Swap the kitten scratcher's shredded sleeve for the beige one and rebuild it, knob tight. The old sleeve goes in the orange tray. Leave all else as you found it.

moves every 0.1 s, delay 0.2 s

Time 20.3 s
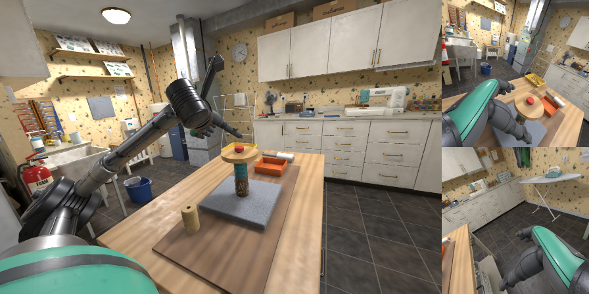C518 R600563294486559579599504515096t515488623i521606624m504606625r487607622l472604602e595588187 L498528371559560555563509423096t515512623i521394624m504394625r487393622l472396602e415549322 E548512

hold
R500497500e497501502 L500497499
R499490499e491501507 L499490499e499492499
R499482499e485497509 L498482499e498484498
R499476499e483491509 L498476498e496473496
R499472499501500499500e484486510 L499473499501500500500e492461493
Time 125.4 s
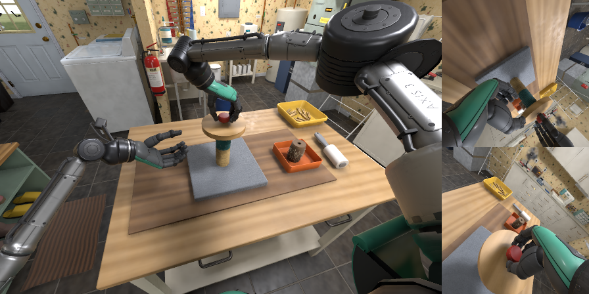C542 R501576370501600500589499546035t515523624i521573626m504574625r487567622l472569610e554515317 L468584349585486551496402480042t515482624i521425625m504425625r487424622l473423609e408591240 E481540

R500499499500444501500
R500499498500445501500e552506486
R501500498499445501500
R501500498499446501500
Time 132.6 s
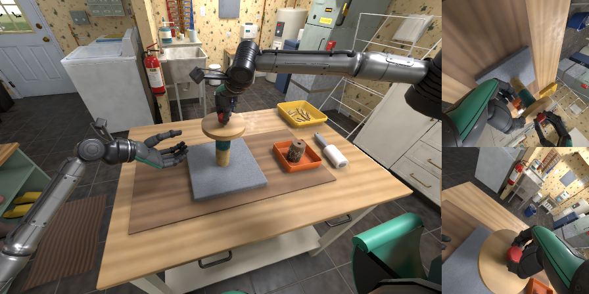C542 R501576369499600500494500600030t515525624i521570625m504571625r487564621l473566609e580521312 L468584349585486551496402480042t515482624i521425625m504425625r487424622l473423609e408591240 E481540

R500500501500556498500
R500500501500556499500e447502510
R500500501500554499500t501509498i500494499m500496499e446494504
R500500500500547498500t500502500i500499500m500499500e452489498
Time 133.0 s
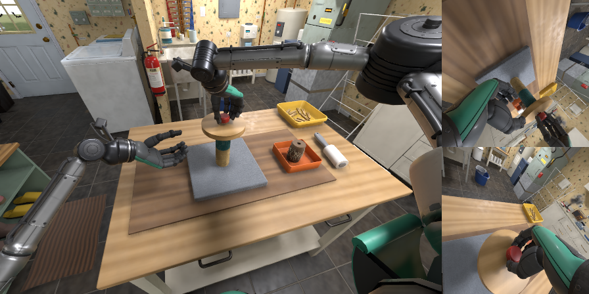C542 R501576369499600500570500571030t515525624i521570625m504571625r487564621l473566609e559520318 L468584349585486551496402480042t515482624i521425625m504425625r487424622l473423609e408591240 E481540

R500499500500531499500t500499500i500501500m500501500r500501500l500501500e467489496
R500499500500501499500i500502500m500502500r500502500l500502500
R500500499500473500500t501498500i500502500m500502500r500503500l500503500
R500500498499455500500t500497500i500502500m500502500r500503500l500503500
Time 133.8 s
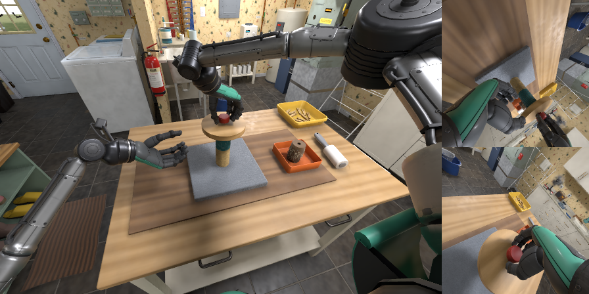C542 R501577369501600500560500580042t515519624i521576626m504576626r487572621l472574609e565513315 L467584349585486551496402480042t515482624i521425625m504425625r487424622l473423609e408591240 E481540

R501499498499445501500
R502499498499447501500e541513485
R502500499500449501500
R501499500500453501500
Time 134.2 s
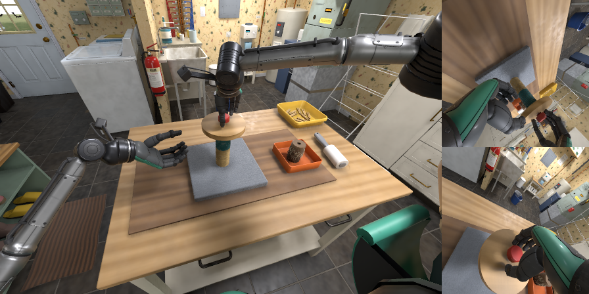C542 R501576368500600500482501598046t515516624i521577625m504578626r487578621l473580609e585517309 L467584349585486551496402480042t515482624i521425625m504425625r487424622l473423609e408591240 E481540

R501500501499456501500
R501500501499457501500
R501499502500457502500e498521506
R501499502499457502500t500502500i500498500m500498500r500499500l500499500e490528511 Le500500500
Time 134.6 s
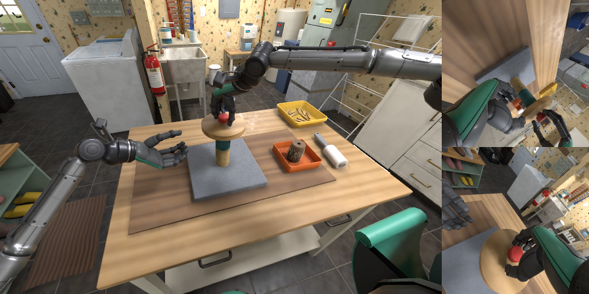C542 R501576368501600500418501558046t515516624i521577625m504578626r487578621l473580609e591523307 L467584349585486551496402480042t515482624i521425625m504425625r487424622l473423609e408591240 E481540

R501500501499453501500t500506500i500495500m500494500r500493500l500493500
R501501501499449500500i500495500r500490500l500490500
R500500502499451501500i500495500m500494500r500495500l500495500
R499499501499460501500t500504500i500495500m500494500r500496500l500496500
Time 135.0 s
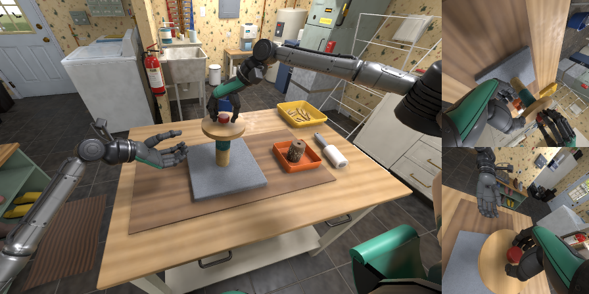C542 R502576369500600501400500501039t515520624i521574626m504574626r487574621l472576609e582533313 L467584349585487551496402480042t515482624i521425625m504425625r487424622l473423609e408591240 E481540

R500499499499487500500i500495500m500499499
R500500499500518499500t500501500i500499500m500499500r500496500l500496500
R501500498500539499500t500509498i500497499m500498499r500496500l500496500e536493485
R501500498500550500500t501515496i499494498m500495498
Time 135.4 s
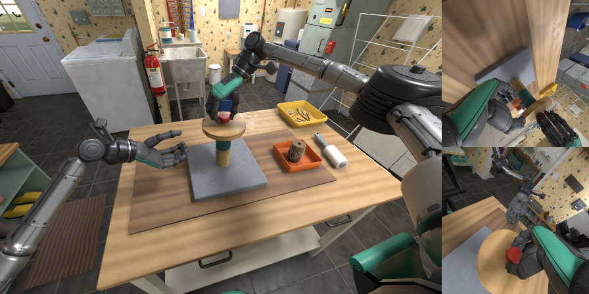C542 R502576369500600500406500465033t515521625i521569626m504570626r487568621l472570609e577534315 L468584349585486551496402480042t515482624i521425625m504425625r487424622l473423609e408591239 E481540

R500500499500552500500t502517496i499492498m500494498
R499499499501548500500i499490498m500492498l500499500
R498499499501546500500m501491498r500499500l500499500e513487490
R499499499501545500500
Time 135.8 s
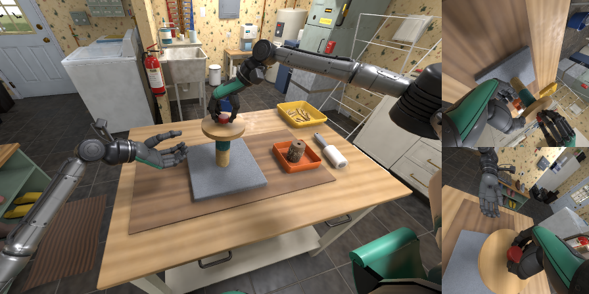C542 R502577369500600499406500534030t514525624i521570625m504571625r487565621l472567609e590530309 L467584349585486551496402480042t515482624i521425625m504425625r487424622l473423609e408591240 E481540

R499499499501545500500l500499500
R499499499500548500500e486485506
R499499500500551499500t503513497
R499499500501554499500t503512498i499491498
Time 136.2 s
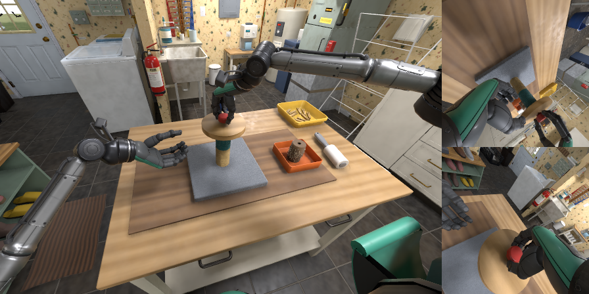C542 R501576368499600499456500590030t514525624i521570626m504571626r487564621l472565609e589524308 L467584349585486551496402480042t515482624i521425625m504425625r487424622l473423609e408591240 E481540

R499499500501556499500e457489517
R499499500501556499500t501511498m500492498
R499499501501556498500t501510498i499492498m500493498e447494514
R500499501500556498500t500509498
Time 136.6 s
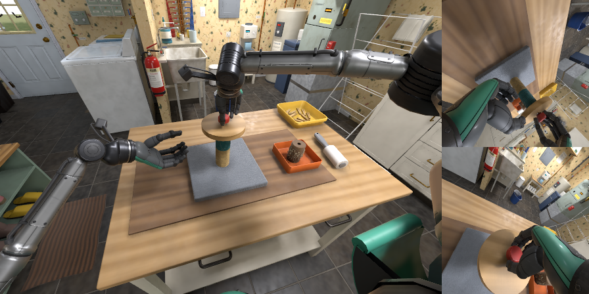C542 R501577369499600500525500597030t516525624i521570626m504571626r487564621l472565609e573520315 L468584349585486551496402480042t515482624i521425625m504425625r487424622l473423609e408591240 E481540

R500499500500556499500t501508498i500494499m500494498e447499507
R500499500500551499500t500504499i500497499m500498499e451492501
R500499500500542498500t501500500i500501500m500501500e455489497
R499498499501517499500t500499500r500501500l500501500
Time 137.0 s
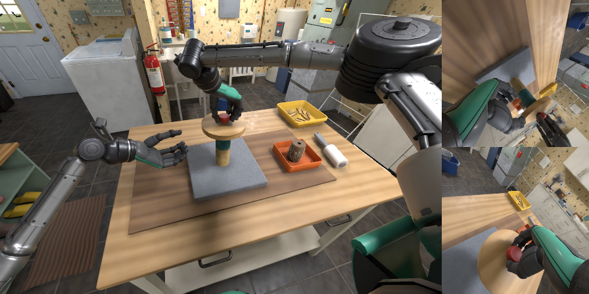C542 R501577370499600500588501548031t515524624i521570626m503570626r487564621l472565609e551518317 L468584349585486551496402480042t515482624i521425625m504425625r487424622l473423609e408591240 E481540

R499499499501486500500t500499500i500502500m500502500r500502500l500502500e509489497
R501499499500462500500t500498500i500502500m500501500r500503500l500503500
R501499498499450500500t500496500i500503500m500503500r500505500l500505500
R500500498499446500500t500493500i500505500m501505499r500511500l500512500
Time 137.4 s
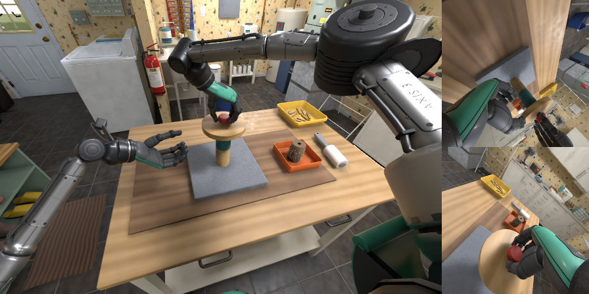C542 R501577370500600501587500549035t515523624i521573626m503573626r487566621l472567609e552514316 L468584349585486551496402480042t515482624i521425625m504425625r487424622l473423609e408591240 E481540

R500500498500445501500r500511500l500511500
R500499498500445501500t500497500
R500499498500445501500e549507485
R501499498499445501500
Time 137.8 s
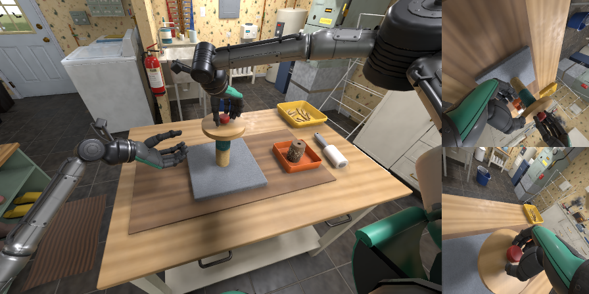C542 R501577369500600500533500594046t515516624i521577626m504578625r487576621l472578609e574514313 L467584349585486551496402480042t515482624i521425625m504425625r487424622l473423609e408591240 E481540

R502499499499446501500m500499500
R502500500500450501500
R502500501500454501500e516514494
R501500501499457501500
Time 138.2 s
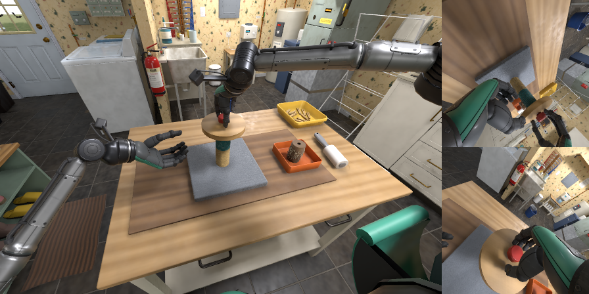C542 R501576368501600500454501589046t515516624i521578626m504578625r487578621l472579609e589520308 L467584349585486551496402480042t515482624i521425625m504425625r487424622l473423609e408591240 E481540

R501499501499458502500
R501499501499457501500e494527509 Le500500499
R501500502499455501500t500505500i500494500m500495500r500495500l500496500
R502502502499450501500t500510500r500490500l500490500
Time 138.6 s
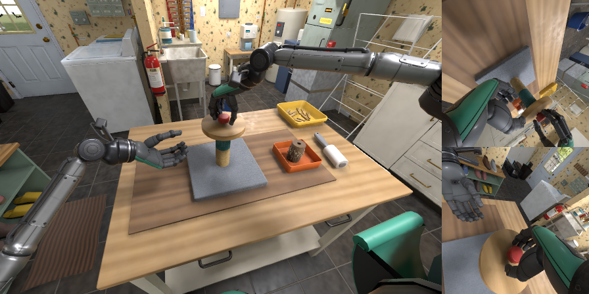C542 R502576368501600501406500535046t515516624i521578626m504577625r487578621l472579609e590528309 L467584349585486551496402480042t515482624i521425625m504425625r487424622l473423609e408591240 E481540

R501500502499449501500t500505500i500494500m500495500r500495500l500496500
R500500501499455501500t500504500i500494500m500495500r500495500l500495500
R499499500499468500500t500498500i500499500m500495500
R500499499499485500500t500506499i500497499m500500499r500496500l500496500
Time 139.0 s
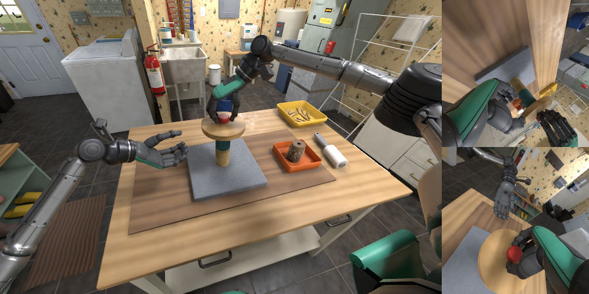C542 R502576369500600500404500472034t515523624i521572626m504572625r487571621l472573609e575534316 L467584349585487551496402480042t515482624i521425625m504425625r487424622l473423609e408591240 E481540

Rt500513497i499495498m500500499
Rt500519495i499491498m500499499
R500500500500500499500i500492498m500497499
Rt500510498i500493499r500499500l500499500
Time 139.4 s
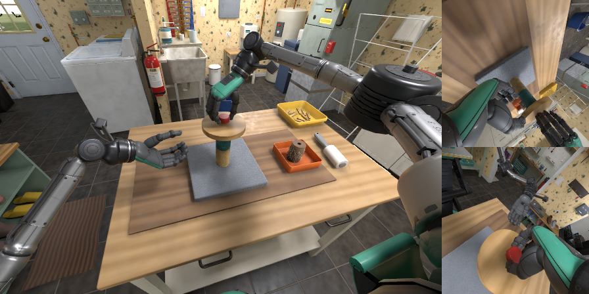C542 R502576369499600499412499453031t516524624i521570625m504571625r487567621l472569609e571534317 L467584349585486551496402480042t515482624i521425625m504425625r487424622l473423609e408591240 E481540

hold
hold
R500500499500515500500t500511498m500497500
R499500499501532500500
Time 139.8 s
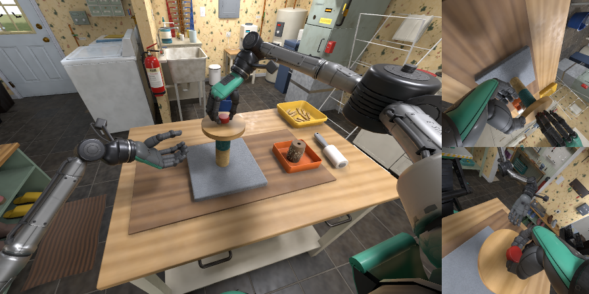C542 R502577369500600499412500453031t516524624i521570625m504571625r487566621l472568609e570534318 L468584349585486551496402480042t515482624i521425625m504425625r487424622l473423609e408591240 E481540

R500500499501544500500e542495483
R500500499501551500500t501513497
R499501499500550500500t501514497i500493498
R499500499500547500500t502515496i499492498m500496499e519486486
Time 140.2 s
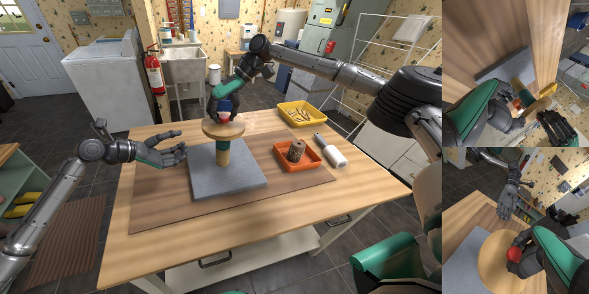C542 R502576369500600500401500512031t514524624i521570625m504571625r487566621l472568609e586532311 L468584349585486551496402480042t515482624i521425625m504425625r487424622l473423609e408591240 E481540

R499500499500545500500t503516496
R499500499501545500500t503517496i499490498m500494498r500498500l500498500
R499500499501545499500
R499500500500548499500e483487508
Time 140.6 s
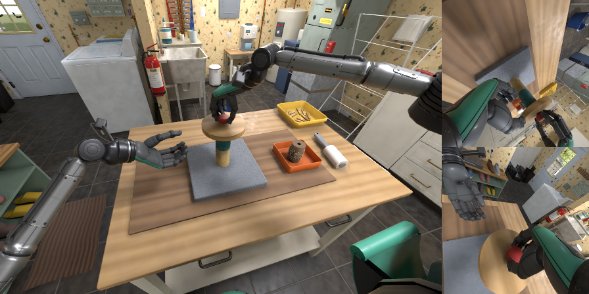C542 R501577368499600500430499572030t514525624i521570625m504572625r487565621l472568609e592528307 L467585349585486551496402480042t515482624i521425625m504425625r487424622l473423609e408592240 E481540

R499500501500552499500
R499500501500554498500t504514496
R500500501500556498500e456488517
R500500501500556498500
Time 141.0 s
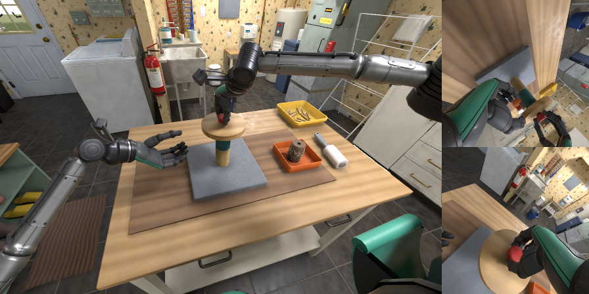C542 R501576369498600500488500599030t514526624i521570626m503572625r487564621l472566609e582522312 L468584349585486551496402480042t515482624i521425625m504425625r487424622l473423609e408591240 E481540

R500500501500556498500
R500500501500556498500e446501511
R500500501500556498500t501512497i500492498m501495499e444496506
R500500500499549498500t500505499i500497499m500498499e451491500
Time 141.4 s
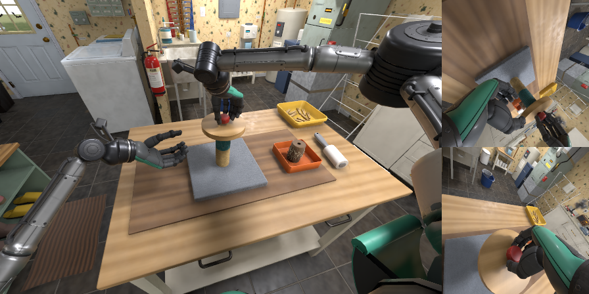C542 R501577370499600501573501569030t515525624i521570625m504571625r487564621l472566609e561521318 L468584349585486551496402480042t515482624i521425625m504425625r487424622l473423609e408591240 E481540

R500499500499538499500t501500500i500501500m500501500e461490497
R500499500500511499500t501499500i500501500m500501500r500502500l500502500
R500499499500480499500t501498500i500502500m500502500r500503500l500503500e513489497
R501499498499459500500t500497500i500502500m500502500r500503500l500504500
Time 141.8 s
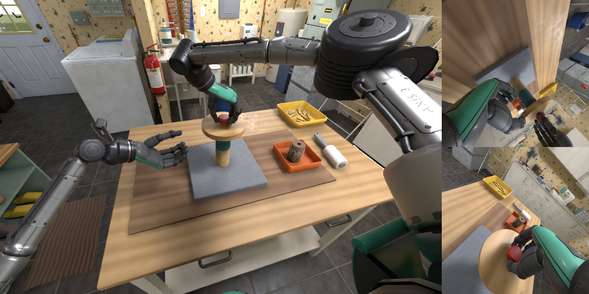C542 R501577370500600500597500523033t515524624i521571625m504573625r487564621l472566609e547517317 L468584349585486551496402480042t515482624i521425625m504425625r487424622l473423609e408591240 E481540

R501500498499449500500t500494500i500505500m500505500r500506500l500506500
R500499498500446501500t500494500m500504500r500511500l500511500
R500499498500445501500t500495500m500502500
R500499498499444500500e551505487
